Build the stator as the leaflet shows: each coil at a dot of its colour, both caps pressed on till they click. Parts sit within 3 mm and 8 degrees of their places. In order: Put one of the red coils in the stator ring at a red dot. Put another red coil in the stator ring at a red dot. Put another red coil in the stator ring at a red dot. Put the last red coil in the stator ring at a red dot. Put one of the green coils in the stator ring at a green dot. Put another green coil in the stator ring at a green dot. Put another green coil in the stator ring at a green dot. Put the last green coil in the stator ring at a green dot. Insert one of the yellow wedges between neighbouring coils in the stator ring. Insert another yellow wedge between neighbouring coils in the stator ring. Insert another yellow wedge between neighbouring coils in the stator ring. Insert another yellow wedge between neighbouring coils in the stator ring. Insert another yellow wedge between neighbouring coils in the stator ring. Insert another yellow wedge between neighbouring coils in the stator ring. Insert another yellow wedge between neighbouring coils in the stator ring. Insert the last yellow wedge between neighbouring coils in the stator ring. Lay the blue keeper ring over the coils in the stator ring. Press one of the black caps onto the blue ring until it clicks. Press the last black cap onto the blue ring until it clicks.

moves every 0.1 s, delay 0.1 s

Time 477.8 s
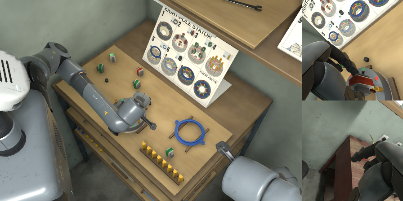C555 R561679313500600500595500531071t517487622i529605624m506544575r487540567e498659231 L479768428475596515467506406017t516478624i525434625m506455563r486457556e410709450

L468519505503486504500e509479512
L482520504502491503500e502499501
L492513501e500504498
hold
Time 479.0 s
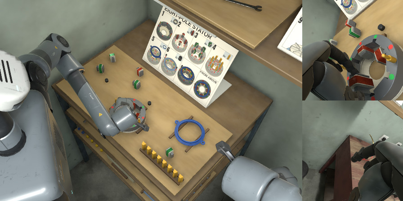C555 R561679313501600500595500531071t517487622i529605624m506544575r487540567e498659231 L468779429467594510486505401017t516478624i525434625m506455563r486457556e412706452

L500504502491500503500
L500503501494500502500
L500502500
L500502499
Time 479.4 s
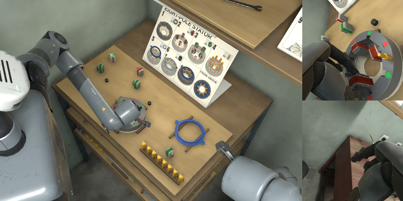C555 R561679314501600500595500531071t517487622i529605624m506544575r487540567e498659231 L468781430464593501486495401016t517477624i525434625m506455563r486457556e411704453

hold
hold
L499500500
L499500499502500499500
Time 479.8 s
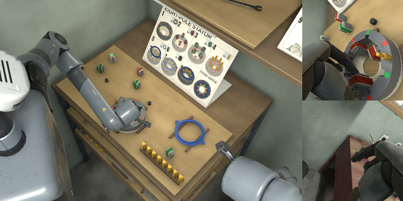C555 R561679313501600500595500531071t517487622i529605624m506544575r487540567e498659231 L468781430464593501486495401016t517477624i525434625m506455563r486457556e411704453

L499500498505500498500
L499500497508500497500
L499500497509500496500
L499500498506500497500
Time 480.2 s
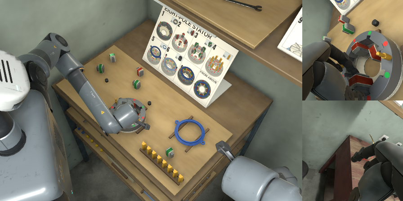C555 R561679313501600500595500531071t517487622i529605624m506544575r487540567e498659231 L468782429467594509486504401016t517477624i525434625m506455563r486457556e412707451

L500499499503500499500
hold
hold
L500502500
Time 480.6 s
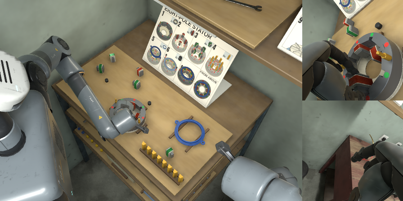C555 R561679313501600500595499531071t517487622i529605624m506544575r487540567e498659231 L467782429469594513486509401016t517477624i525434625m506455563r486457556e412708451

L499504500
L499506500
L500505500
hold
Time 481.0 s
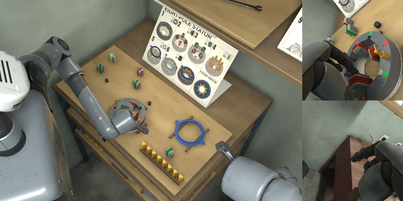C555 R561679313501600500595499531071t517487622i529605624m506544575r487540567e498659231 L467783429469594513486509401016t517477624i525434625m506455563r486457556e412709450

hold
hold
L500501500t502490498i499510497
Lt499500500i500501500
L500501499t500501500i500499500
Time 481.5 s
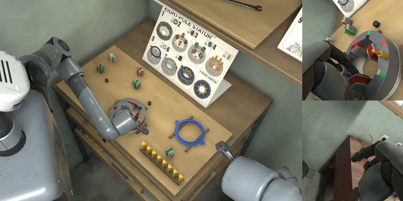C555 R561679313501600500595499531071t517487622i529605624m506544575r487540567e498659231 L467784429469594513486509401017t516478624i525433625m506455563r486457556e412709450

L499500500t500502500i500499500
L500494500t501502500i500499500
L501487501t501503500i500498500
L502488505i501495500m500501505r500502504
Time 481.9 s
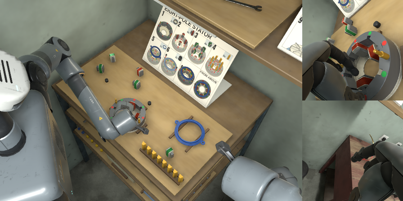C555 R561679313501600500595500531071t517487622i529605624m506544575r487540567e498659231 L468782429469594513486509401021t516480624i525431625m506455563r486457556e412708451

L502493508m500500506r500503506e501491505
L502499506m500500506r500502507
L502502505m500500506r500501506
L501503502r500500504
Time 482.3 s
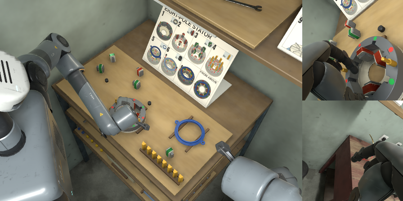C555 R561679313501600500595500531071t517487622i529605624m506544575r487540567e498659231 L468780432469594513486509401024t517481624i526427625m506455571r487460564e412706452

L500503500m500501504r500500503
L499503498
L499503499t500499500
L499505500
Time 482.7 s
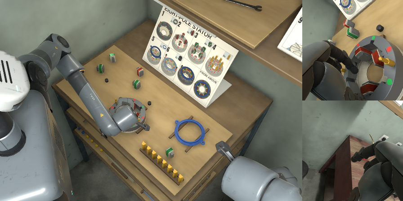C555 R561679313501600500595499531071t517487622i529605624m506544575r487540567e498659231 L468782431469594513486509401023t517482624i526427625m506456575r487460566e412706452

L500507500
L500508501
L500508501
L500505500
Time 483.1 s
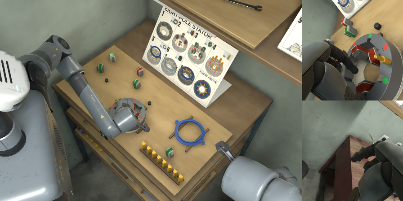C555 R561679313501600500595499531071t517487622i529605624m506544575r487540567e498659231 L468785432469594513486509401023t516481624i526427625m506456575r487460567e412708451

Lt501500500
Lt502501500
hold
L499500501t502504501i500498500
L499488501t503507501i500495500
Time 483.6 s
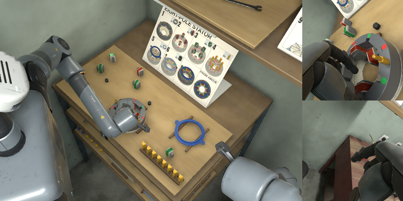C555 R561679313501600500595499531071t517487622i529605624m506544575r487540567e498659231 L469785432469594512486508401022t515480623i526427625m506456575r487460567e412708451

L501476505500501500500t503507501
L503478524497505498500t500503500
L504487545495509495500e479453518
L505496557494511494500
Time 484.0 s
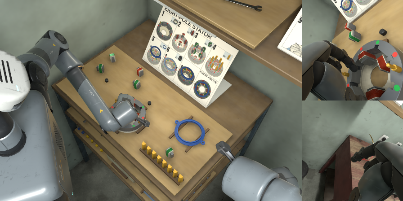C555 R561679313500600500595500531071t517487622i529605624m506544575r487540567e498659231 L469778436471595512483507402031t518487624i526422625m506456575r487460567e409701454

L506501561494512493500t499499500
L506503563494513492500
L507503562494513492500
L507503562495513492500
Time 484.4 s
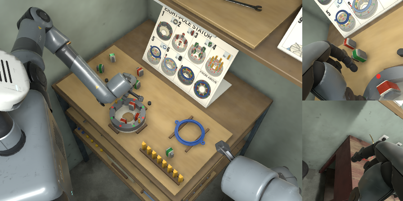C555 R561679314501600500595499531071t517487622i529605624m506544575r487540567e498659231 L472778462481598507466501406030t517486624i526422625m506456575r487460567e400681459

L507503560495513492500
L506504559496513492500
L505504555497511492500
L504504546497509493500e502502500
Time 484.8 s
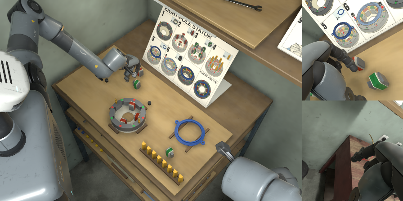C555 R561679313501600500595499531071t517487622i529605624m506544575r487540567e498659231 L476779491494600502446498416030t517486624i526422625m506456575r487460567e396674459

L503503535498507494500
L502501520500504497500
L500501506500501499500
L501500500
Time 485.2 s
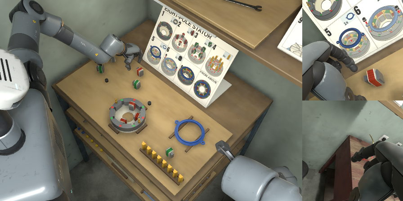C555 R561679314501600500595500531071t517487622i529605624m506544575r487540567e498659231 L477780503500600500439500421030t517486624i526422625m506456575r487460567e397675459

hold
hold
hold
L499501501
hold
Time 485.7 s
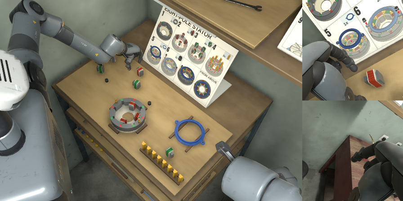C555 R561679313501600500595499531071t517487622i529605624m506544575r487540567e498659231 L478780503500600500439500421030t517486624i526422625m506456575r487460567e397675459

hold
hold
L512503497500501500500t500495500i499505500
L523507495500502500500
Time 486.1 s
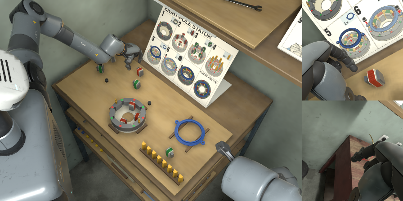C555 R561679313501600500595499531071t517487622i529605624m506544575r487540567e498659231 L479781503500600500439500421029t517485624i526423625m506456575r487460567e398677459

L518512496t500495500i499505500
L506514499t500495500i499506500
L500511499t500495500i499506500
L499507500t500495500i499506500
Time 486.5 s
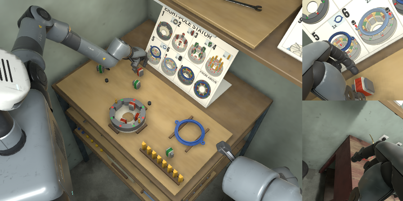C555 R561679313500600500595500531071t517487622i529605624m506544575r487540567e498659231 L484786502500600500438500422020t517479624i526430625m506456575r487460567e401682459

Lt500495500i499506500
Lt500494500i499506500
Lt500494500i499506500
Lt500498499i500503499
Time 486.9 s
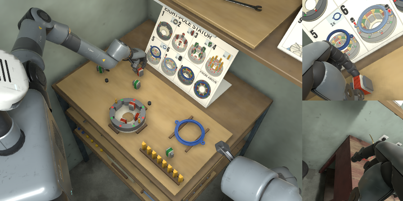C555 R561679313501600500595499531071t517487622i529605624m506544575r487540567e498659231 L484787502500600500438500422011t517474624i525436626m506456575r487460567e401684458

Lt501492498i499509497m500500499r500500499
Lt502485495i499515494m500500497r500500497
Lt502480494i498518493
Lt503481494m500500497r500500497
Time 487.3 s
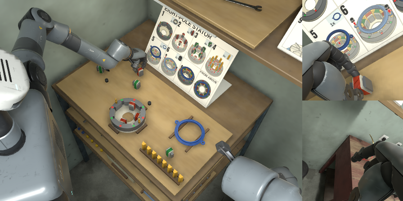C555 R561679313501600500595500531071t517487622i529605624m506544575r487540567e498659231 L484787502500600500438500422009t516472623i525438625m506456573r487459565e401684458

L500497499i499519493m500500497r500500497
L500493499m500500497r500500497
L498483496500499500500t505482495m500500497r500500497
L496474490500497500500
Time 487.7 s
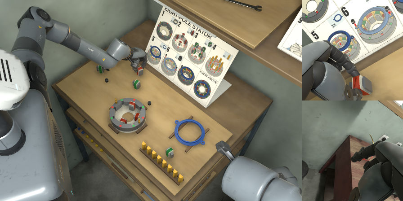C555 R561679313501600500595500531071t517487622i529605624m506544575r487540567e498659231 L484785502500600500438500422008t515472623i525438625m506456569r487459561e401683459

L489469475500493500500m500500497r500499497
L483471460500489500500
L480477450500486500500m500500497r500499498
L477484444500484501500
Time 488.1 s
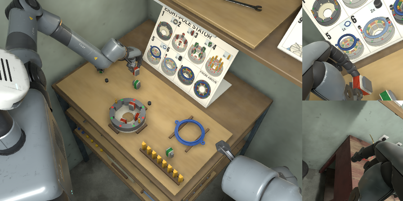C555 R561679313500600500595500531071t517487622i529605624m506544575r487540567e498659231 L477772486501600501451501413008t515472623i525438625m506456566r487458558e395667458

L476489442499483501500m500499498r500499499
L477490442499483501500
L477490443500483501500
L476492444500484501500e501503501
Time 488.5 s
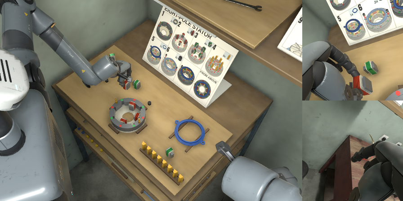C555 R561679313500600500595500531071t517487622i529605624m506544575r487540567e498659231 L468768464501600500471501404009t515472623i525438625m506455564r486457557e393662457

L480501452499486501500
L486512464499489501500
L492522480
L497525494
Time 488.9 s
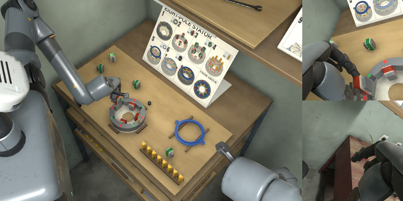C555 R561679313501600500595499531071t517487622i529605624m506544575r487540567e498659231 L460771445500600500489500401009t515472623i525438625m506455564r486457557e393672458

L500517499
L500506500500500500500
Lt506482495
L499499499
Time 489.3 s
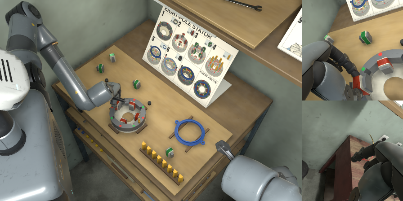C555 R561679314501600500595500531071t517487622i529605624m506544575r487540567e498659231 L460776445500600500490500401009t516472623i525438625m506455564r486457557e394677458

L499500499500499500500
L500504499501497498500
L500508499502495496500
L500509499502496497500
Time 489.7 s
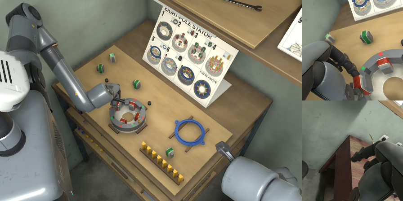C555 R561679313501600500595500531071t517487622i529605624m506544575r487540567e498659231 L460778445503600501494502400009t517472623i525438625m506455564r486457557e394680457

L500507500
L500504499
L499502498
L500502499
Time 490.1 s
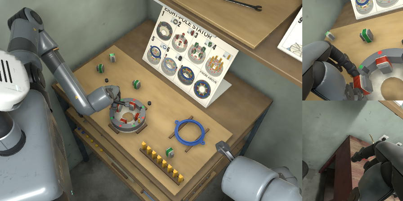C555 R561679313501600500595500531071t517487622i529605624m506544575r487540567e498659231 L461780445504600503495503400009t517472623i525438625m506455564r486457557e394683457

L500502501
hold
L499502500
L498503499
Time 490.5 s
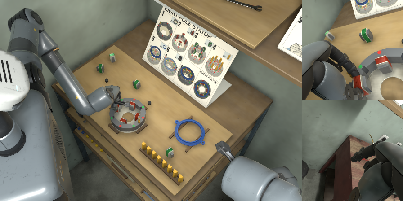C555 R561679313501600500595499531071t517487622i529605624m506544575r487540567e498659231 L460780445504600503495503400009t517472623i525438625m506455564r486457557e394683457

L499504500
L499503500
L499502500
L499501500
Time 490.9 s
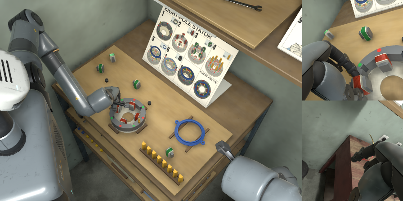C555 R561679314501600500595500531071t517487622i529605624m506544575r487540567e498659231 L460782445504600502495503400009t517472623i525438625m506455564r486457557e393684457

hold
hold
L500501500t502491498i499510497
L500502499t500501500i500501500
Li500499500
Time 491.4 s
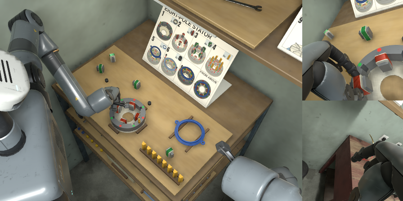C555 R561679313501600500595500531071t517487622i529605624m506544575r487540567e498659231 L460783445504600503495503400010t517473624i525437625m506455564r486457557e393685457

L499499500t500501500i500499500
L499493500498500501500t500502500i500498500
L500487500497500502500t500503500i500498500
L499486495497500502500t501505500i501494499m500501504r500501504
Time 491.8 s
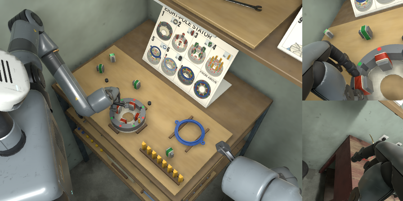C555 R561679313501600500595500531071t517487622i529605624m506544575r487540567e498659231 L460782445503600501495502400013t516474624i525435626m506455564r486457557e393683457

L497489490497500501500t501502500m500501507r500502506
L492494489497500501500i500497500m500501507r500502507
L488500491497500502500m500500506r500501505
L491505494m500500504r500500504
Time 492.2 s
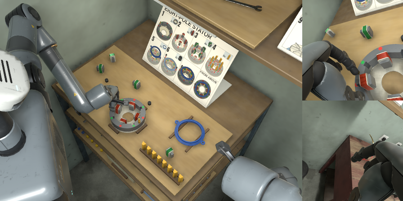C555 R561679313501600500595500531071t517487622i529605624m506544575r487540567e498659231 L457777441501600496495496400018t517478624i526430625m506457571r487460563e392678457

L496508498m500500503
L498507500
L497505501
L497503502
